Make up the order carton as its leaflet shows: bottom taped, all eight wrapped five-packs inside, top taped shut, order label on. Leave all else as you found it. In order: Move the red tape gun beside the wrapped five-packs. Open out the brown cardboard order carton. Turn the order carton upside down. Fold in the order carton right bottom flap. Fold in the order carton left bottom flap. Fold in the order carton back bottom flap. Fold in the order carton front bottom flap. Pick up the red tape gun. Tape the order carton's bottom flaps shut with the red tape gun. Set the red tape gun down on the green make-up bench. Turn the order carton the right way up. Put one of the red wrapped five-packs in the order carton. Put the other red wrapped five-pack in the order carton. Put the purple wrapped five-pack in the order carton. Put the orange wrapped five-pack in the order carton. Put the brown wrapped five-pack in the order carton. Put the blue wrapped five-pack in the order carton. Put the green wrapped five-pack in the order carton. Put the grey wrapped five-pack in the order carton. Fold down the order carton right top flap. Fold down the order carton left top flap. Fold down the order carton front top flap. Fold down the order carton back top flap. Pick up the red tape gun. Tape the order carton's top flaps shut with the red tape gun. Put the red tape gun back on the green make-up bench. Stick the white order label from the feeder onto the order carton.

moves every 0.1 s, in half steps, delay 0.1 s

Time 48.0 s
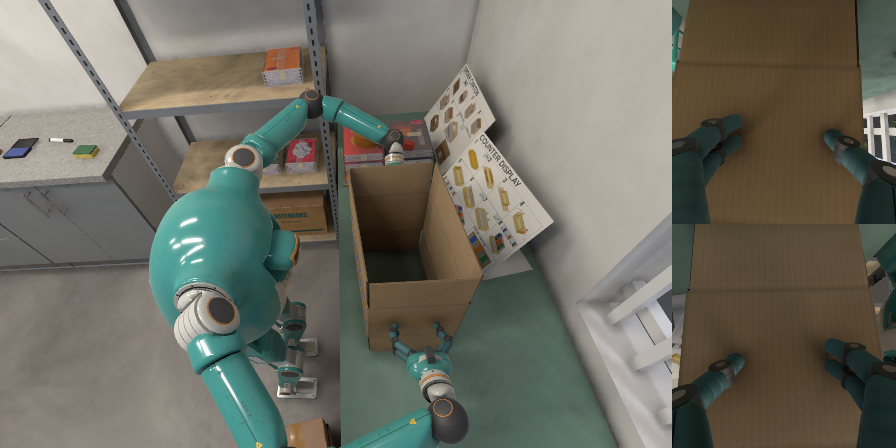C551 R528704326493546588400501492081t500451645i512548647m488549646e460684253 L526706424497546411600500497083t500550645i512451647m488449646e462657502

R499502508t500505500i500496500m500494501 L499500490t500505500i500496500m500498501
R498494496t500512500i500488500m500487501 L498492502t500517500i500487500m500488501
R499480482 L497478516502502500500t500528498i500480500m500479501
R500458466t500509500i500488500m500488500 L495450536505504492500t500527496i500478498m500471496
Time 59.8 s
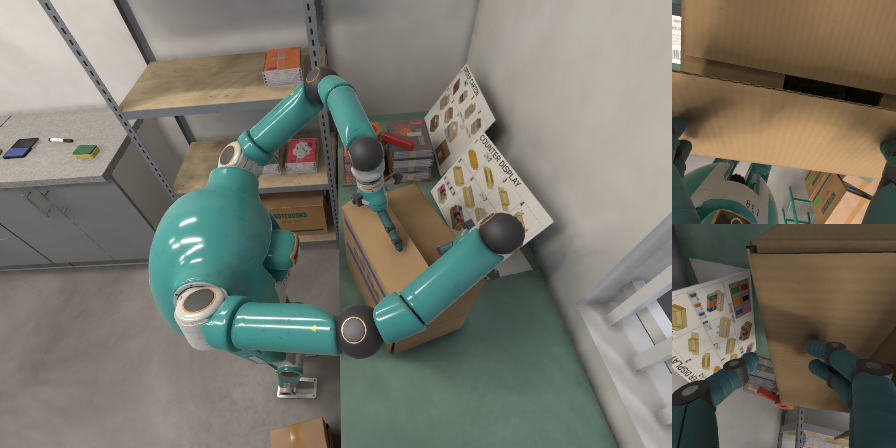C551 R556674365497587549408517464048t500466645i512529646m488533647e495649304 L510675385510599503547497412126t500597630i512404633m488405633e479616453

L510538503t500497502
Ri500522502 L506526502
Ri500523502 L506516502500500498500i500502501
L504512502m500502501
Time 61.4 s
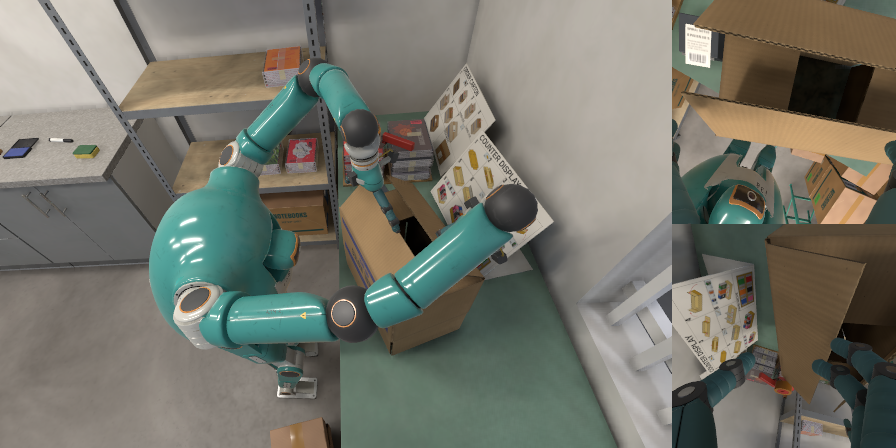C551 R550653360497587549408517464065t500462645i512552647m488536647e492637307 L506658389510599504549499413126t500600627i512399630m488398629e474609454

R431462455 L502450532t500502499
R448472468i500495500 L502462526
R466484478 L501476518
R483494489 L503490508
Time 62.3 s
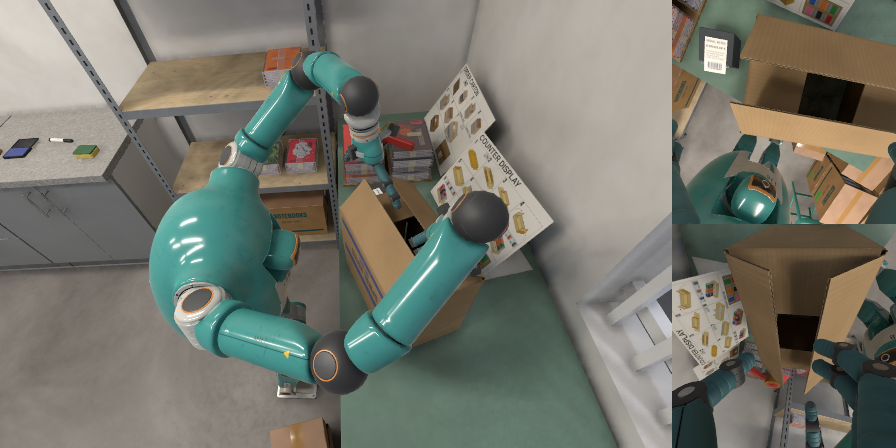C551 R536644350497587549408517464058t500462645i512537647m488537647e487637288 L507647395510599504549499413126t500602626i512399630m488399629e470606458

hold
R502504500 L502504500
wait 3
B496499502
B485496509
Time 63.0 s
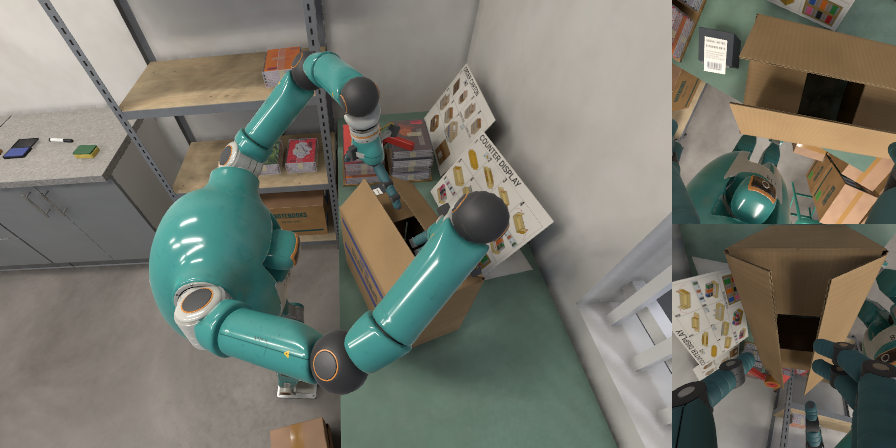C551 R536645350497587549408517464058t500462645i512537647m488537647e487637288 L507647395510599504549499413126t500602626i512399630m488399629e470606458

B473493517
R490496499 B466491522
B470492518
B484496509
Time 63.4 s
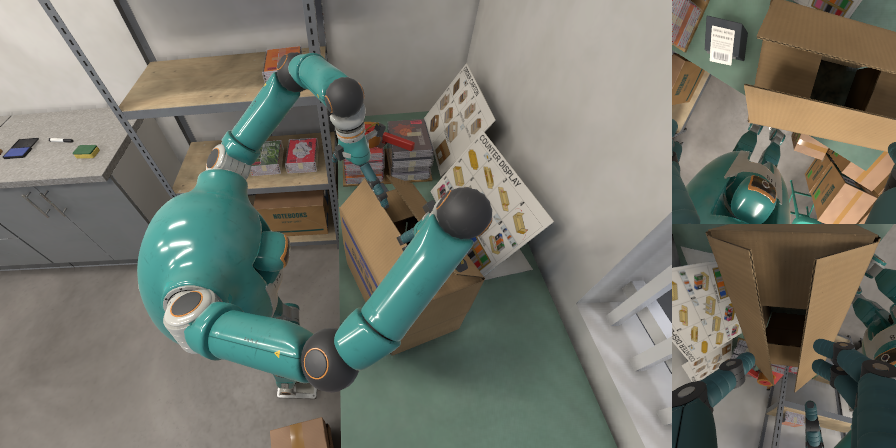C551 R528645353495587549410517460058t500462645i512537647m488537647e481637289 L497647397510599505552499415126t500602626i512399630m488399629e457606458

hold
hold
hold
hold
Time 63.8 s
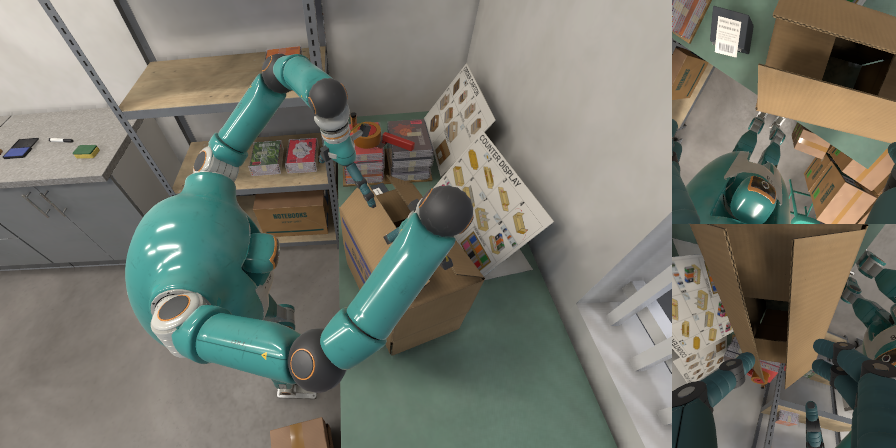C551 R525646354494587549410516459058t500462645i512537647m488537647e478637289 L493648397509599505554499416126t500602626i512399630m488399629e452607458

hold
hold
hold
hold
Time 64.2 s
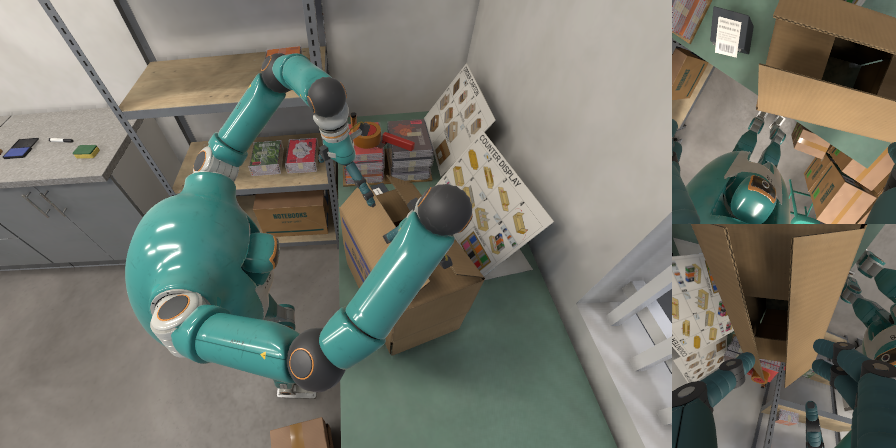C551 R524645354494587549410517459058t500462645i512537647m488537647e478637289 L492647397510599505554499416126t500602626i512399630m488399629e452606458

hold
R496492500502496496500 L498500520500496500500t500497503i500504503m500504503
R496488500504492492500 L503500546498490500500t500488510i500513508m500513508
R494478500506486486500 L507502580498482500500t500488510i500513508m500513508
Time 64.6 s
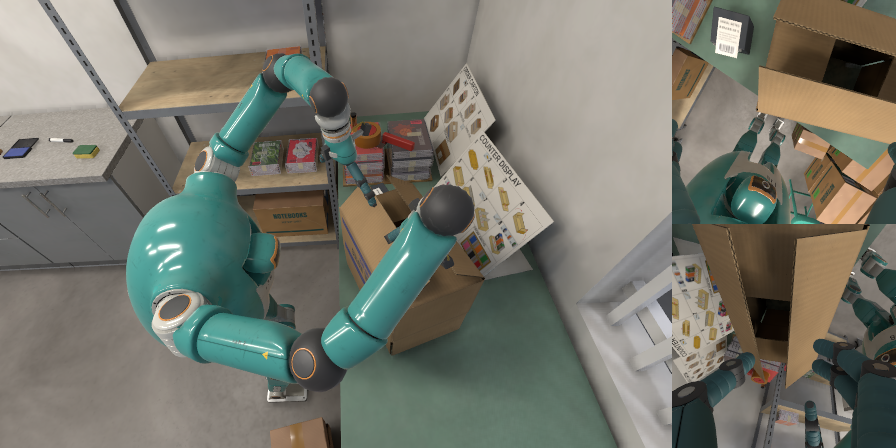C551 R524644354494587549411518458058t500462645i512537647m488537647e478637289 L492647399510599505555499416126t500602626i512400630m488399630e452607459

R490468500510480480500 L509500606498478500500t500487510i500512507m500512507
R486460500512476478500 L507498620498474500500t500487509i500511507m500510507
R486462500510476478500 L506500624498474500500t500488508i500511508m500512508e457518575
R488462500510476478500 L510500624498472500500t500488507i500510507m500511507e455520567
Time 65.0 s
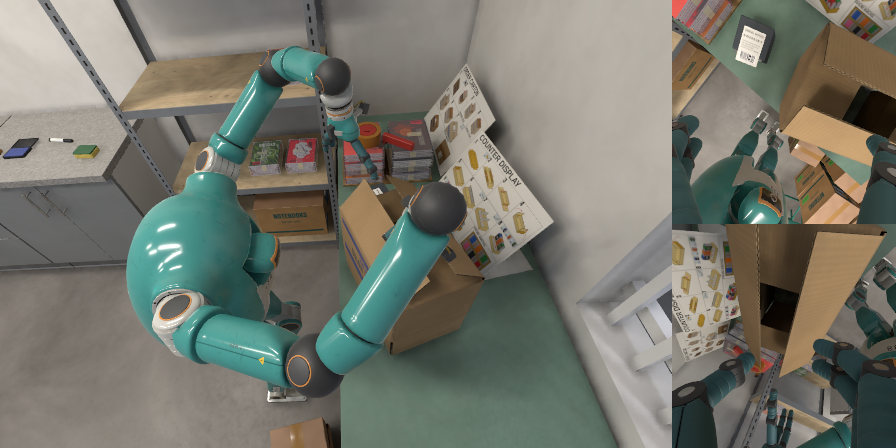C551 R522638354499584554421532448058t500462645i512537647m488537647e477636286 L494647420509599505567497426126t500587638i512414639m488413639e446610474

R488462500512476478500 L510500624498472500500t500498501i500501501m500502501e459522559
R488464498512476478500 L510502624498474502500t500490504i500508503m500508503e457522553
R488460498512476478500 L510498622496474500500t500499501i500504502m500504502
R488462500510476478500 L508498622498474500500m500503502
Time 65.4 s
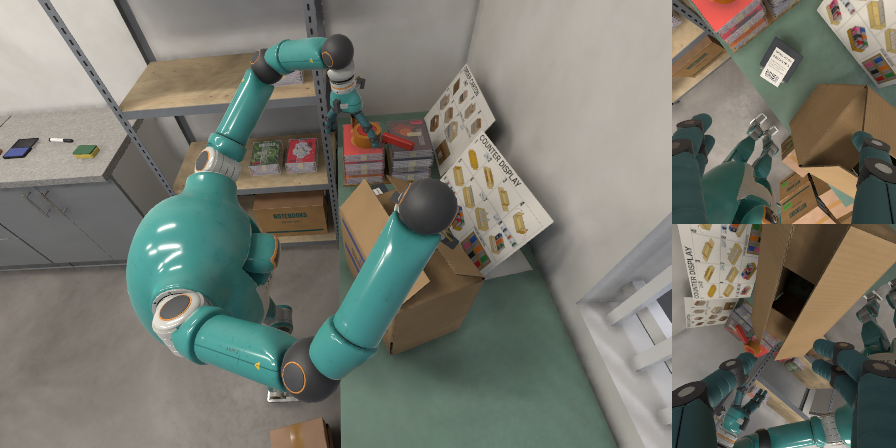C551 R519629354502579561438549439058t500462645i512537647m488537647e476635284 L495647447508600504581496441126t500578643i512422644m488422644e436615487

R488464500510476478500 L508502624498472500500t500501500m500501501
R488462500512476476500 L509510620498470500500t500493502i500507502m500508503
R486462500512474472500 L513520614498464500500t500499501i500501500m500501501
R482462500512472462500 L515532600498450502500
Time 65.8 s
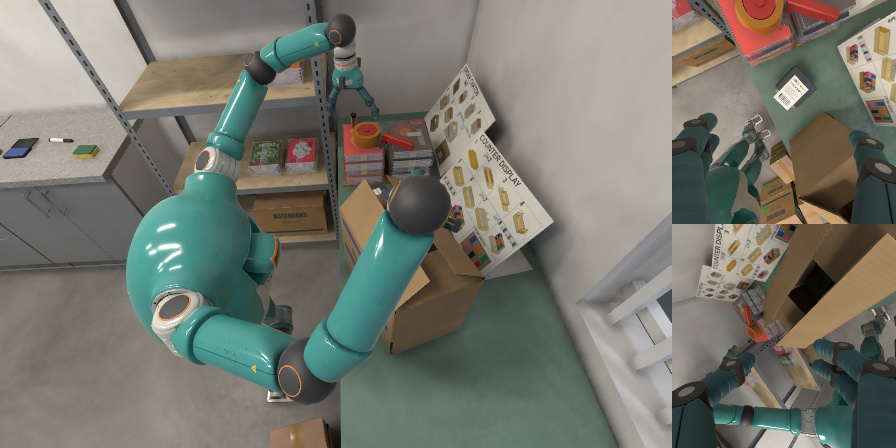C551 R517621354504573568460563434058t500462645i512537647m488537647e475634284 L497648473507600503591495459126t500575645i512426647m488426646e429620495

R480460500513470454500 L515542586496436502500
R480460498513470452500 L517550578496430502500
R480460498513470450500 L517554578496428502500i500499500e502516508
R480460500513468450500 L517556578496428502500e504512504
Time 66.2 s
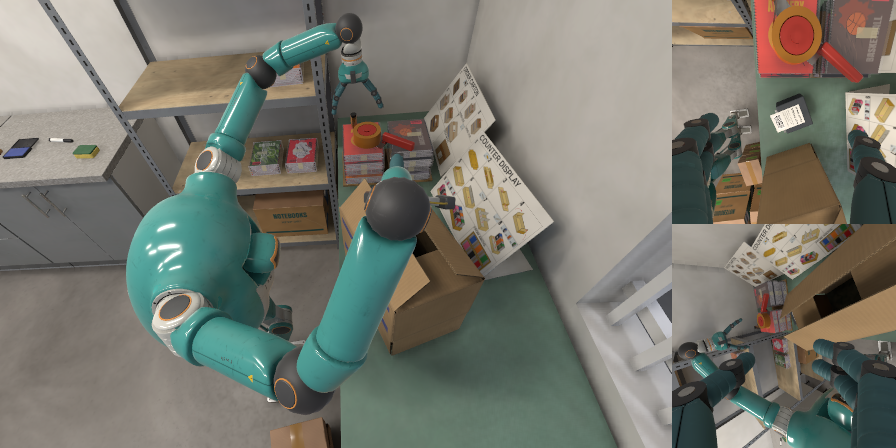C551 R512611354511563577503577437058t500462645i512537647m488537647e474635279 L500658495503600502599497510126t500575646i512427647m488426647e429626498

R480462500513468450500 L517556576496432500500
R478468500511470446500 L517554568498442500500
R478472500511474442500 L513548560498454502500
R476476500511476438500 L511540552498464502500
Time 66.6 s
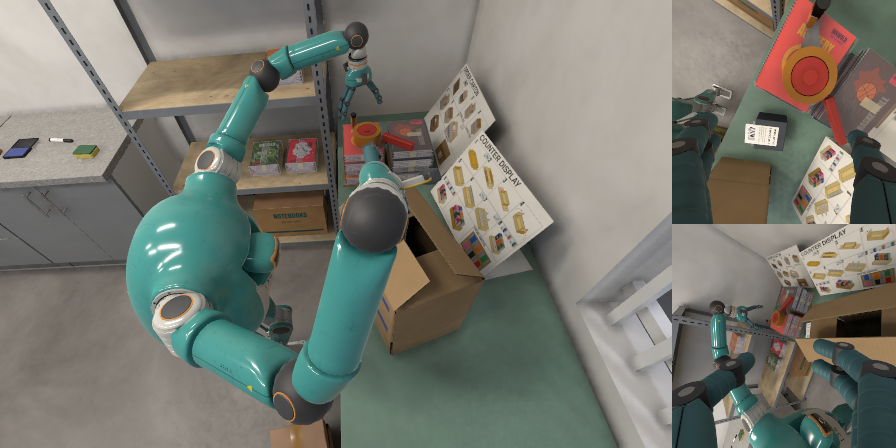C551 R508604355514552584542574447058t500462645i512537647m488537647e473637277 L503669510501600501586498551126t500575646i512426647m488426647e430628499

R476482500509478434500 L509538546500470500500
R476484500509480434500 L509538544500474500500
R478484500509480438500 L509536544500476500500
R484488500507484452500 L506528532500480500500
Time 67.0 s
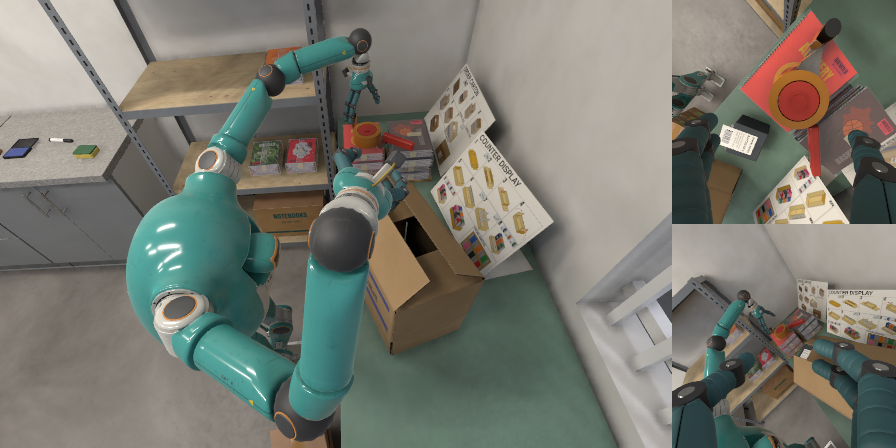C551 R503599355521536591580547462058t500462645i512537647m488537647e473644273 L504677520500600500571500570126t500575646i512426647m488426647e434632498

R490494500506490468500 L504518520500486500500
R494498500502494484500 L502508510
hold
L500500500500500500500
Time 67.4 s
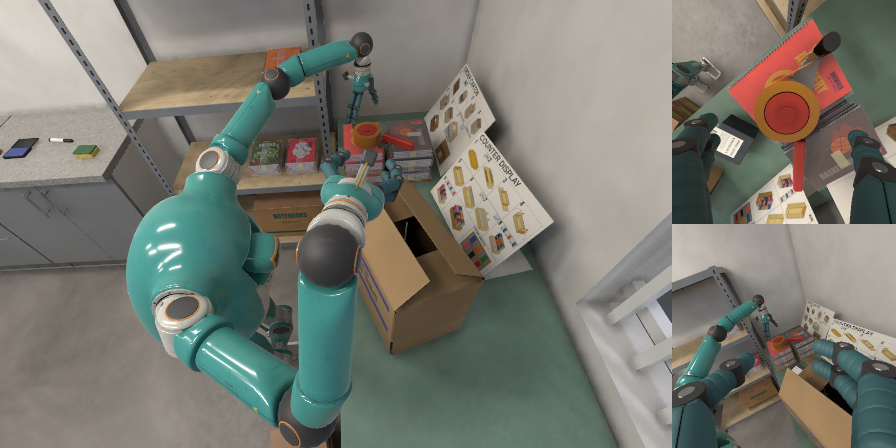C551 R501597355522527594592525471058t500462645i512537647m488537647e473649272 L505682526500600500563500578126t500575646i512426647m488426647e437635498

hold
L500502500t500498500i500501500m500501500
L502512500t500494502i500504502m500504502
L504528500500498500500t500498500i500502500m500502500
L506554500500494500500t500494502i500505502m500505502
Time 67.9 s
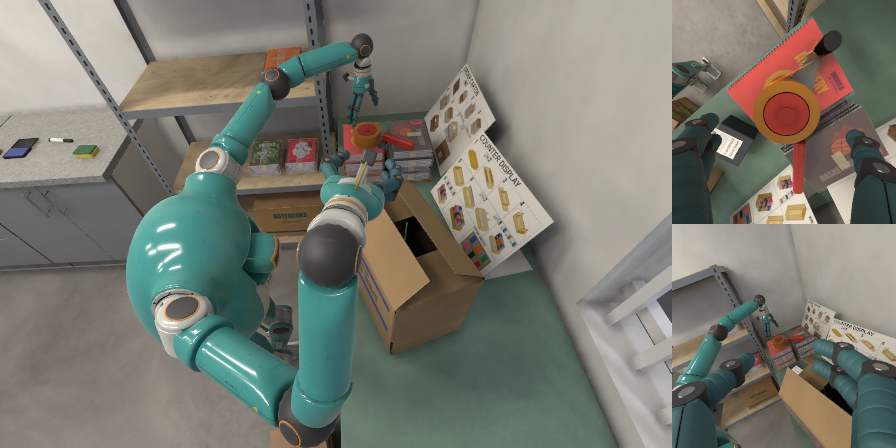C551 R501597355521527594592526472058t500462645i512537647m488537647e473649272 L506685526500600500563500578126t500572647i512428648m488428648e437636498

L508574502500492500500t500488504i500510503m500510503
L506574502t500502499i500498499m500498499
L504562500500498500500t500499500i500501500m500501500
L502550500t500495501i500504501m500504501
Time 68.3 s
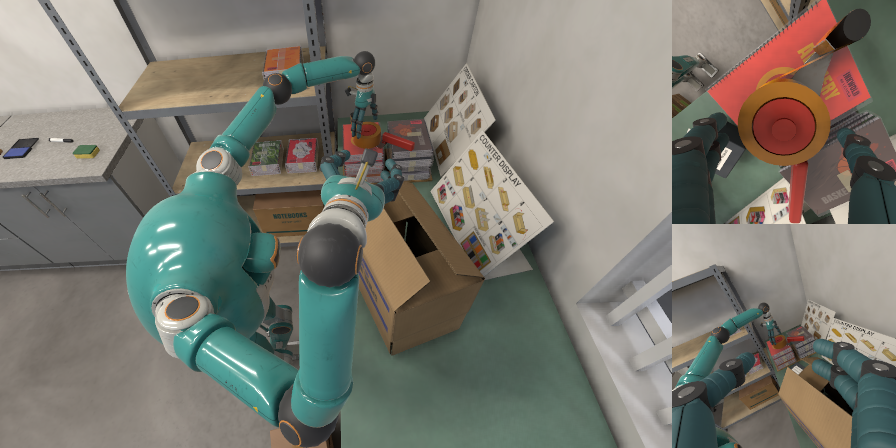C551 R501597355521527594592526472058t500462645i512537647m488537647e473649272 L507698526500600500560500580118t500567648i512432649m488432649e437640500

L502544500t500489502i500508502m500508502
L500532500t500506497i500496498m500496498
L500520500
L500508500t500513496
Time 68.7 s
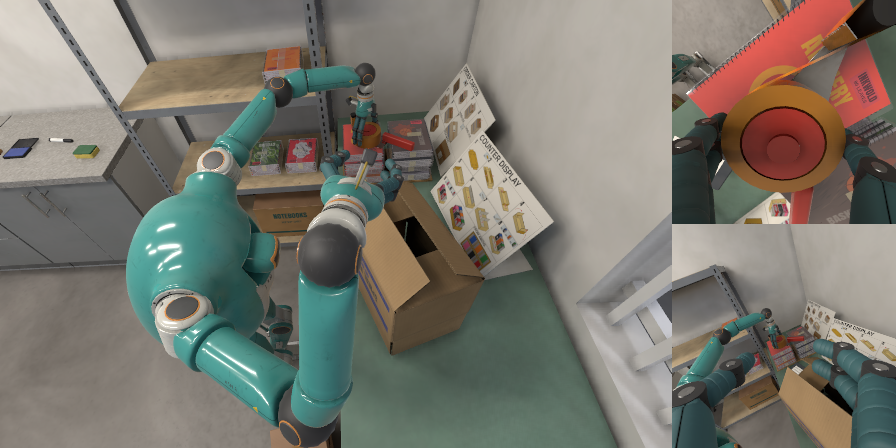C551 R501597355521527594592526472058t500462645i512537647m488537647e473649272 L507706526500600500559500580114t500565648i512434649m488434649e437643501

L500502500t500505498
hold
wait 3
L498498500
hold
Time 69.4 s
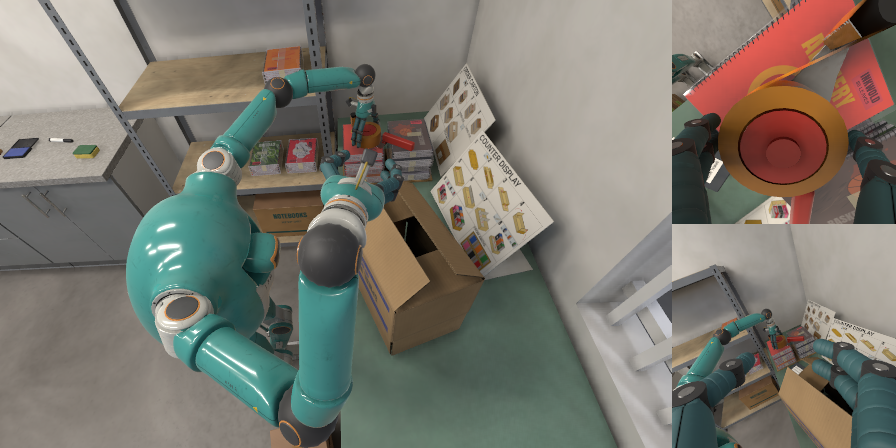C551 R501597355521527594592526472058t500462645i512537647m488537647e473649272 L507707526500600500559500580126t500573645i512429647m488429647e437644501

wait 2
Lt500490501i500508500m500508500
Lt500486501i500512500m500512500
Li500512500m500511500
Lt500492500i500511500m500510500
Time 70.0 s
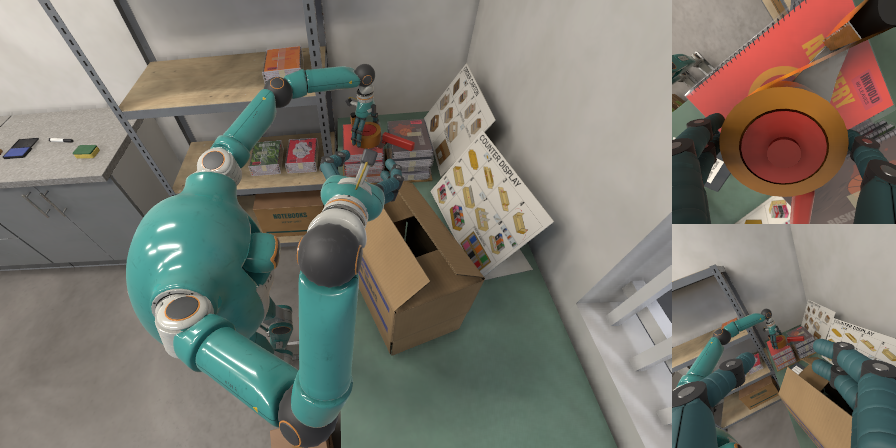C551 R501597355521527594592526472058t500462645i512537647m488537647e473649272 L507707526500600500559500580113t500565646i512436647m488435647e437643501

Lt500497500i500511500m500511500
Lt500502501i500503500m500502500
Lt500489503i500509502m500509502
Lt500474503i500516502m500516502
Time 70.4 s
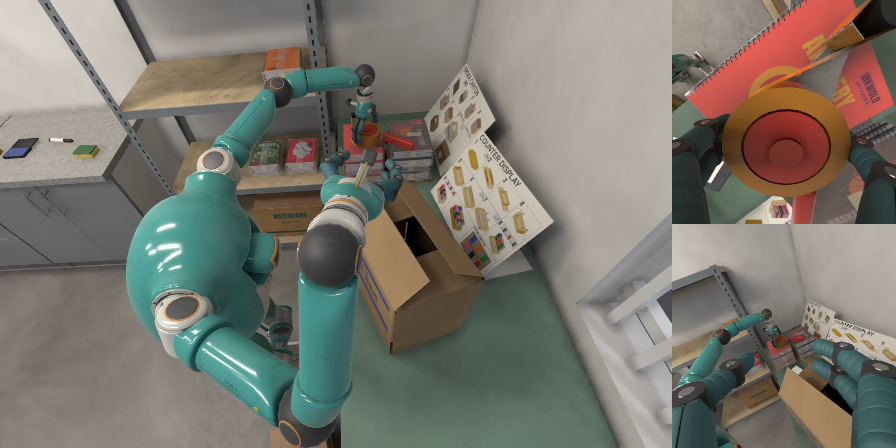C551 R501597355521527594592526472058t500462645i512537647m488537647e473649272 L507707526500600501560500580102t500563646i512444647m488443647e437643501

Lt500470501i500520501m500519501
L500500500t500471500i500524500m500524500
Lt500472499i500525499m500525499
hold
Lm500525500
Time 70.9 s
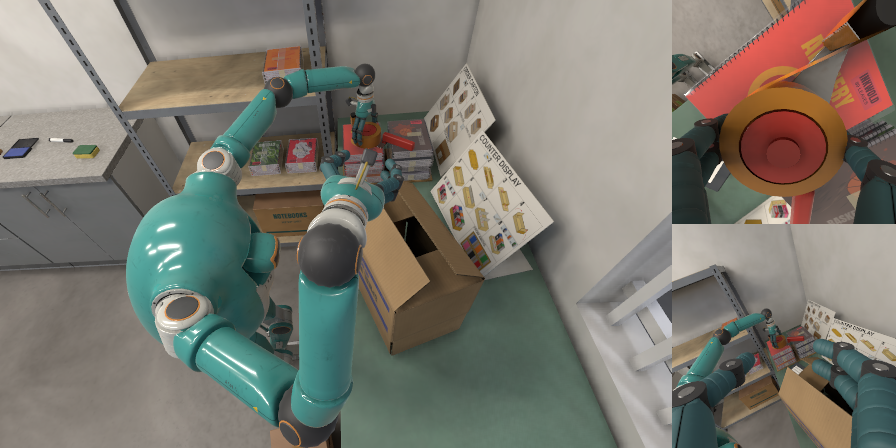C551 R501597355521527594592526472058t500462645i512537647m488537647e473649272 L507707526500600500559500580099t500559647i512443647m488443647e437643501

Rt500502500i500498500m500498500 L500488498
R500500502t500507499i500494499m500495499 L500470494
R500500504t500503500i500497500m500497500 L500442480e494472496
R500502506t500499500i500499500m500501500 L496414462498502500500e486462494
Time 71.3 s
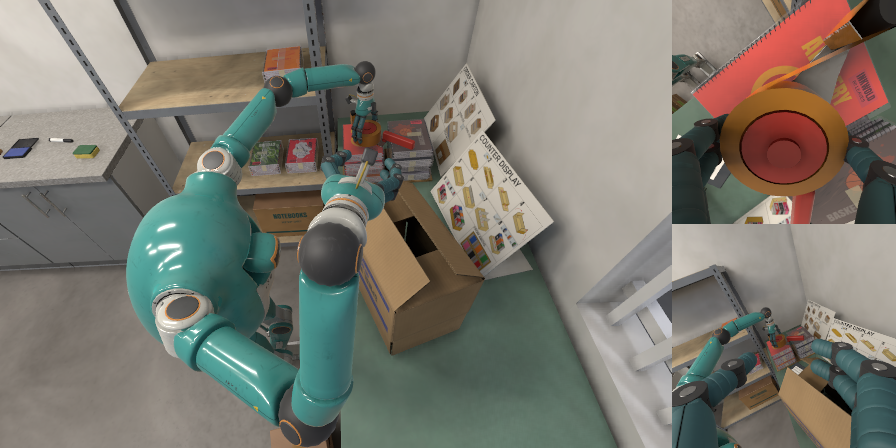C551 R501597355521527594592526472052t500465645i512534646m488534646e473649272 L507703525499600500559500580099t500559646i512444647m488443647e437643501

R500502506t500497500i500502500m500502500 L491410438494508500500e484460496
R500502504t500498500m500502500 L487426416488514502500e480464496
R502502504 L483440404486516502500e482474500
R502502504 L483444400486516502500
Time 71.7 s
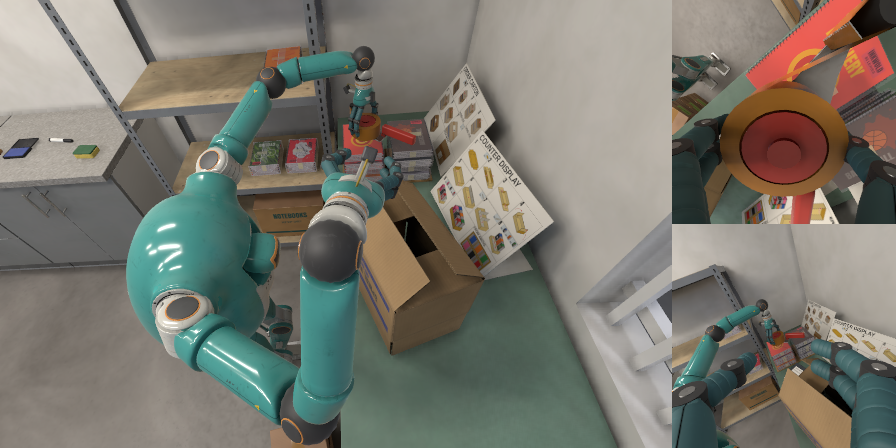C551 R501597357521527594592526472055t500463645i512535646m488535646e474649273 L505687510498600495565505576099t500559646i512444647m488443647e433634500

R500500504 L483442400486518502500
L481442400484518502500
R500502502 L479436404476518500500
R500502504 L477430412464520498500
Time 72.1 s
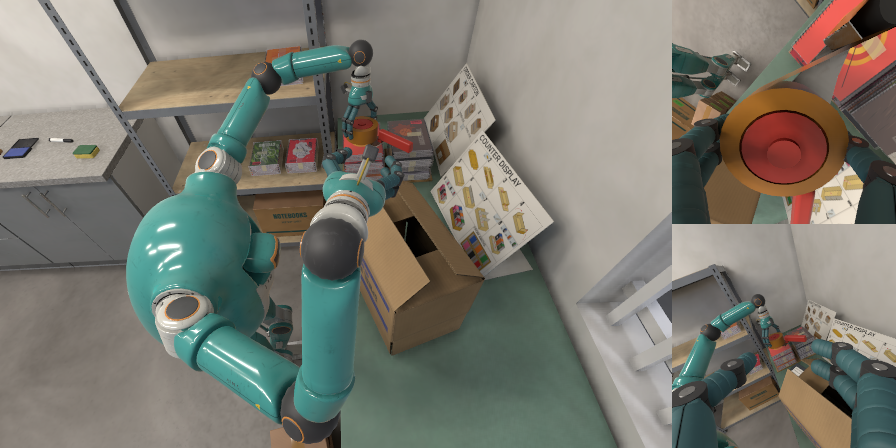C551 R501597357521527594592526472055t500463645i512536646m488535646e474649273 L501674488496599484574514566099t500559646i512444647m488443647e431630500

L475426416454520497500
R500500504 L475424420450520495500
R500500504 L475424420450522495500
R502502504 L477424420452522495500e500492498
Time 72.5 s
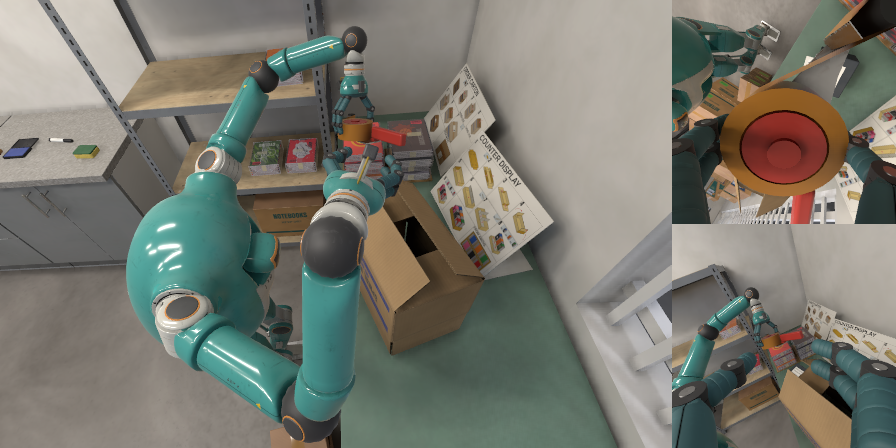C551 R501597358521527594592526472055t500463645i512536646m488535646e474649274 L496658469494588454583530547099t500559646i512444647m488443647e429629500

L477424420452520497500
R500500502 L477424418450520497500
R500500504 L477426418450520495500
L477426420452520495500
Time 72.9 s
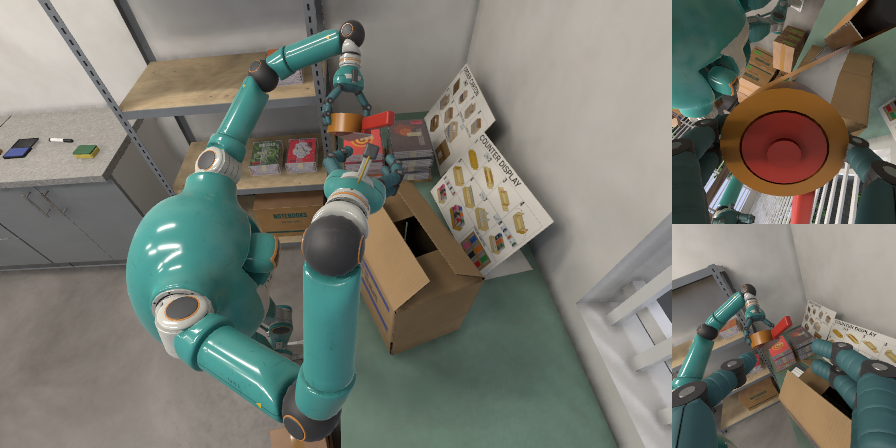C551 R502598359521527594592526472055t500463645i512536646m488535646e475649274 L491642451487567427590539520099t500559646i512444647m488443647e429628500

R500502504 L477426418452522495500
L477428416450522497500
R502502504 L485438412452518497500e520502492
R502502510 L497454406454516497500e526504488
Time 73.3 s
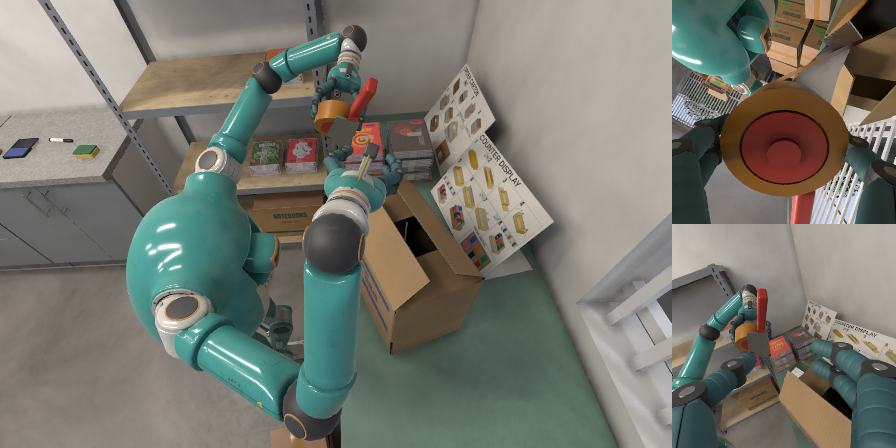C551 R502598360521527594592526472055t500463645i512536646m488535646e475649275 L486625432477538410592538492099t500559646i512444647m488443647e431630499

R504504516 L511474398460512496500
R504506520 L527498394468506496500
R504506524 L535512394472502496500
R506508526 L539520396474500498500
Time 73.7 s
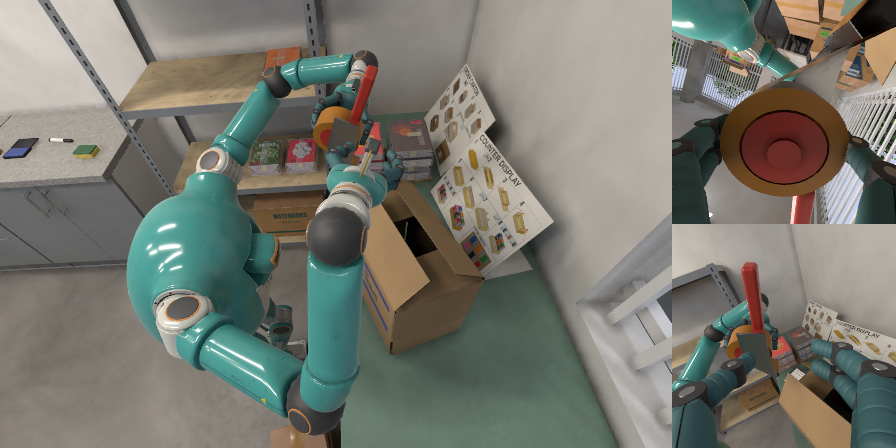C551 R502599364521527594592526472055t500463645i512536646m488535646e476649276 L490621409470514405592531476099t500559646i512444647m488443647e440632495

R504506522 L535520410480500498500
R502504514 L527514436486500498500
R502502508 L516508464490498500500e520508484
L506502486
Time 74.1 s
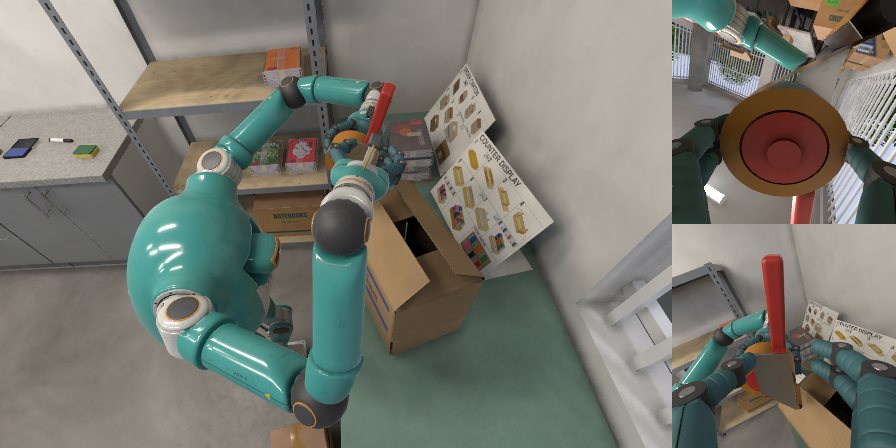C551 R504600368521527594592526472055t500463645i512536646m488535646e477649279 L497625392470501404592526472099t500559646i512444647m488443647e452637487

hold
hold
hold
hold
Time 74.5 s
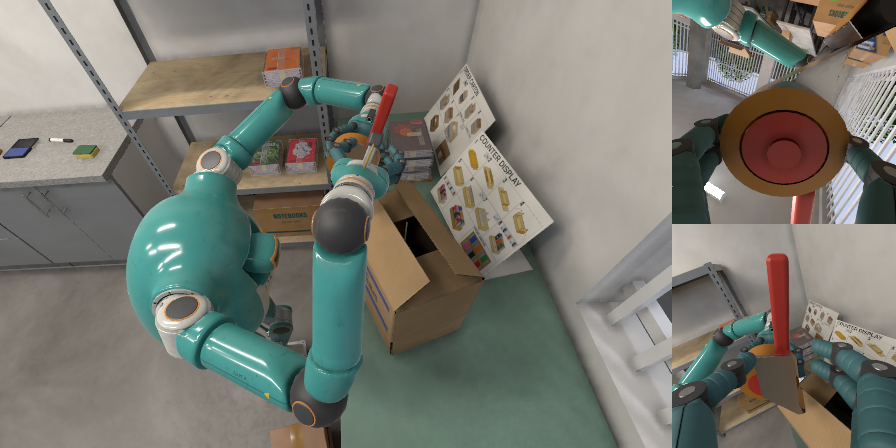C551 R504600368521527594592526472055t500463645i512536646m488535646e477649279 L497625391471500404592526472099t500559646i512444647m488443647e452637487

hold
R496496498 L498498500
hold
hold
hold
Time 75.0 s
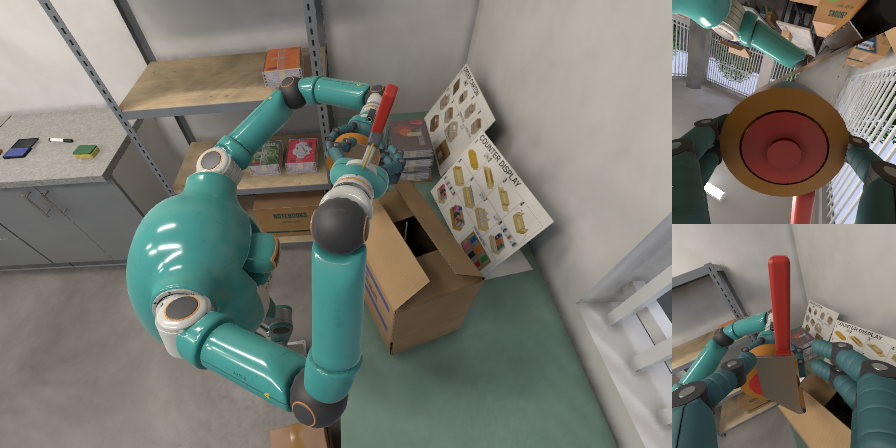C551 R503600368521527594592526472055t500463645i512536646m488535646e477649279 L497625391471500404592526472099t500559646i512444647m488443647e452637487

R504502520502500500500t500505500i500495500m500495500
R508504538
R509504546504500500500
R509504544504502500500t500505500i500495500m500495500
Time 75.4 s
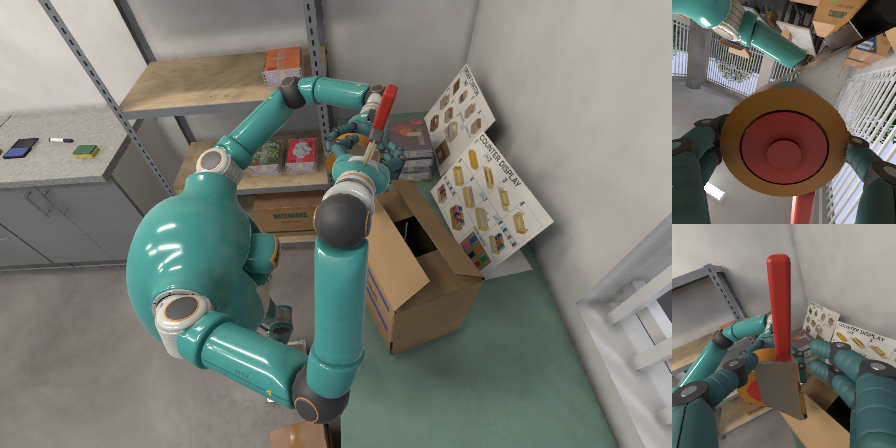C551 R504600372521526594592526472049t500466645i512533646m488533646e478649281 L497625391471500404592526472099t500559646i512444647m488443647e452637487

R509504544t500505500i500495500m500495500
R508504540504500500500i500495500
R504502526t500506499i500495499m500495499
Rt500501500i500499500m500499500
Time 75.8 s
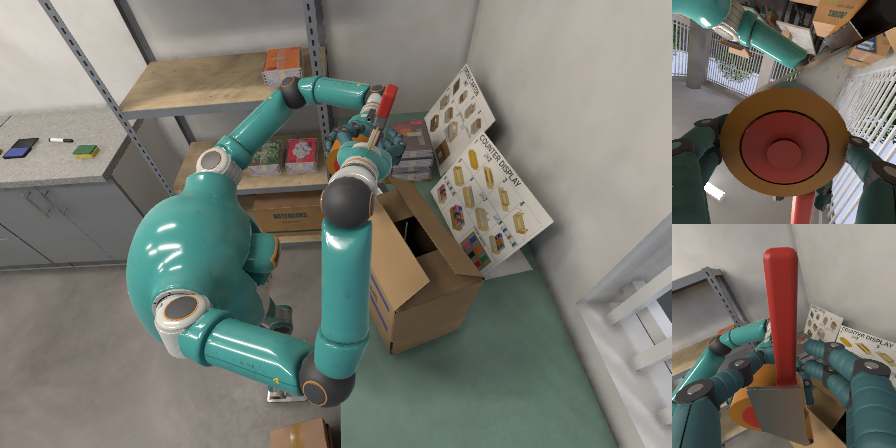C551 R506601381522524595592527472039t500472645i512528646m488527646e481649286 L497625391471500404592526472099t500559646i512444647m488443647e452637487

Rt500507498i500495499m500494499
Rt500499501i500501501m500501501
Rt500503501i500497501m500497501
Rt500502501i500496501m500496501
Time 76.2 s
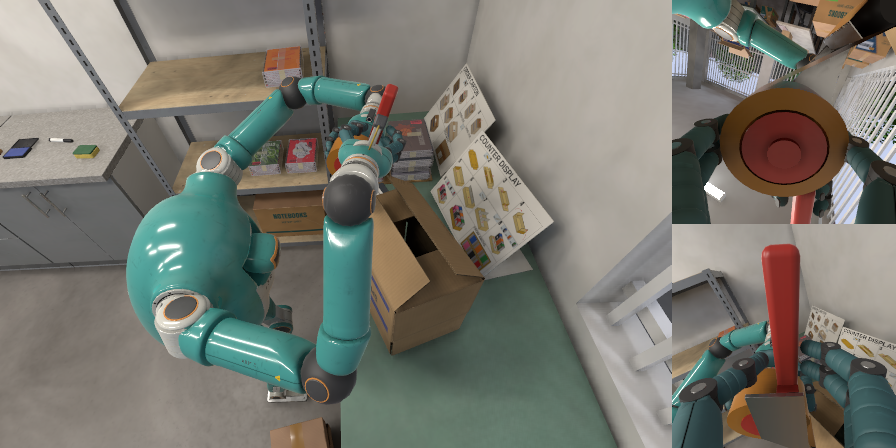C551 R506601382522523595592527472032t500476645i512525646m488524646e481649287 L497625391471500404592526472099t500559646i512444647m488443647e452637487

Rt500504500i500495500m500495500
R500500500t500505500i500494500m500494500
Rt500505500i500494500m500494500
Rt500505500i500494500m500494500
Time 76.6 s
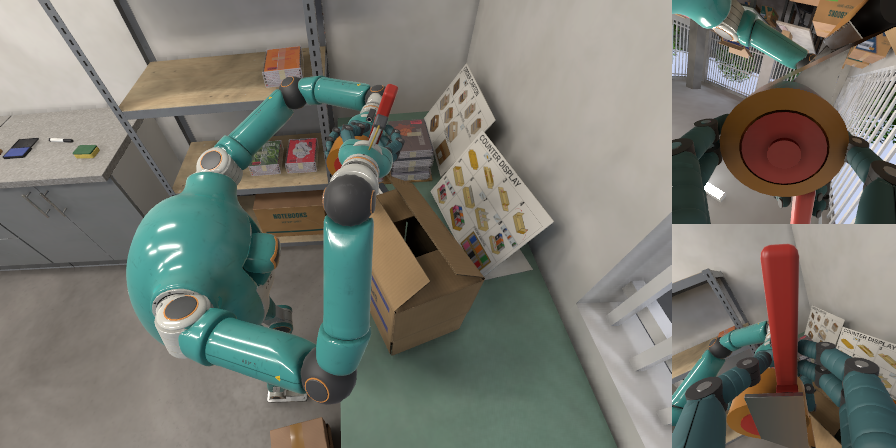C551 R506601382522523595592527472023t500480645i512520647m488520647e481650287 L497625391471500404592526472099t500559646i512444647m488443647e452637487

Rt500505500i500499499m500500499
Rt500504498i500495498m500495498
Rt500514494i500488495m500487495
Rt500522489i500479492m500479492
Rt500524488i500478491m500478491
Rt500524488
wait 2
L500500502t500486501i500512501m500512501
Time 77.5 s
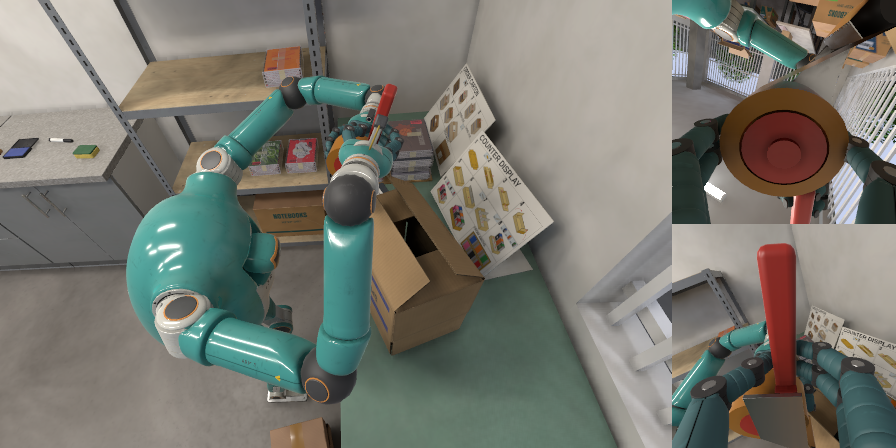C551 R507601382522523595592527472016t500484645i512517646m488517646e481650287 L497625391471500404592526472099t500559646i512443647m488443647e452637487

L502500506t500501500i500500501m500500501
L504500512t500501500i500499500m500498500
L508500522500500500500t500503500i500498500m500498500
L517500550t500503500i500497500m500497500
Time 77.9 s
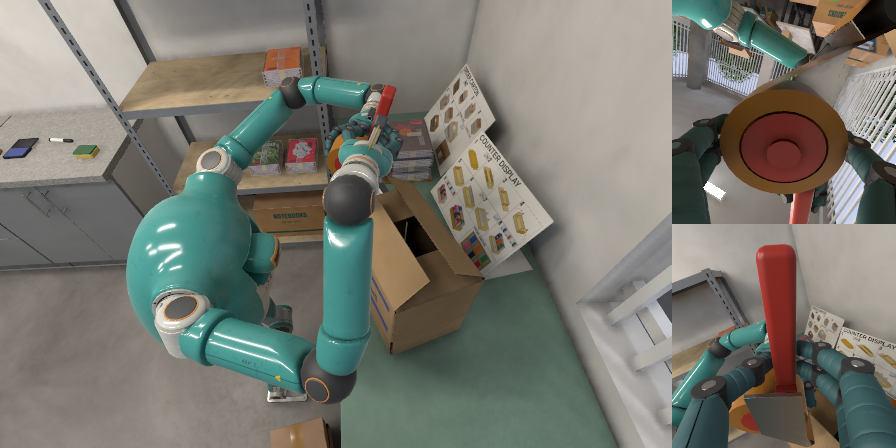C551 R506601382522523595592527472016t500484645i512516646m488517647e481650287 L497625394471500404593526472104t500562646i512441647m488440647e452637487

R502498496 L523502578t500507500i500492500m500493500
R510498482502504504500 L525506582506498500500t500513499i500486500m500490500
R522496464504508508500 L523508568512494498500t500511500i500488500m500490500
R539496434508512514500 L514508540520488496500m500492500
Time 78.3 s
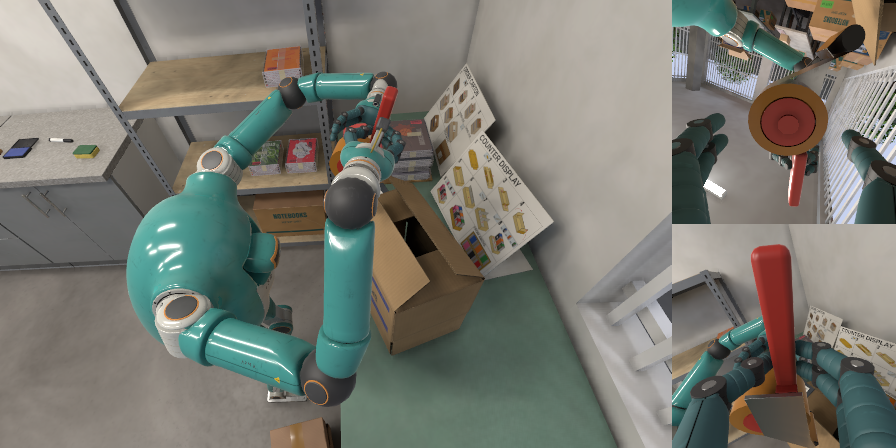C551 R508601380523523595591528471016t500484645i512516646m488517647e481650286 L502626409472503404593526474124t500572645i512430647m488432647e450639489

R553496407512516518500 L506508516528484496500
R557496397512518520500e481520458 L502508504530484496500
R557496399512518520500 L502510502530484494500
R559496403512518520500 L502512504530482494500
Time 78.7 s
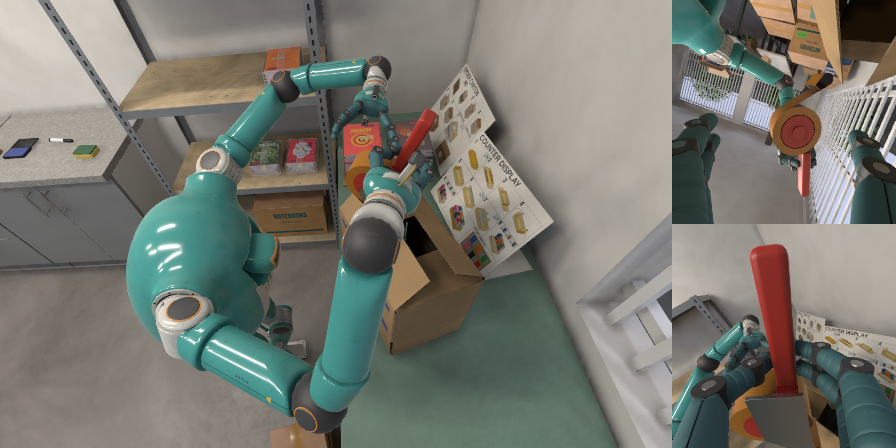C551 R519601360532519593583542463016t500484645i512516646m488517647e477653277 L504628412483523404596527489126t500576646i512426647m488426647e446634491

R561498403512518520500 L502514504532482494500
R559502401514520522500 L502516504532482494500e474464500
R557506401516522524500 L504520504532480494500
R557512401516524526500 L504526504534480494500
